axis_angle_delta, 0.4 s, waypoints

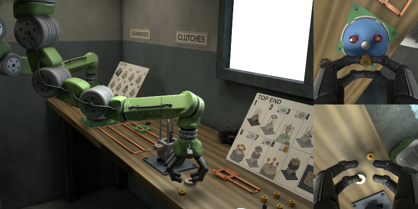R 325 -650 39, 0 0 -100, -69 73 0, 30, tips 19 -23 131, 18 23 131, -18 23 130, -18 -23 130. L 630 243 78, 0 0 -100, -98 -18 0, 14, tips 20 14 130, 18 -15 130, -18 -5 129, -18 5 129. Base. Camera -532 -1293 548, 72 65 -23, 67 -74 1

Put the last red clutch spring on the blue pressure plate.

right position: 0.0 0.0 0.0; gripper: 3.0; thumb: 0.0 0.0 0.0; index: 0.0 0.0 0.0; middle: 0.0 0.0 0.0; ring: 0.0 0.0 0.0
left position: 0.3 0.2 0.1; rotation: 0.01 0.01 -1.00 9.6; gripper: 0.0; thumb: -0.1 -2.0 -1.4; index: 0.0 3.0 -2.2; middle: 0.0 2.7 -2.3; ring: 0.0 -2.6 -2.3
base: 0.0 0.0 0.0
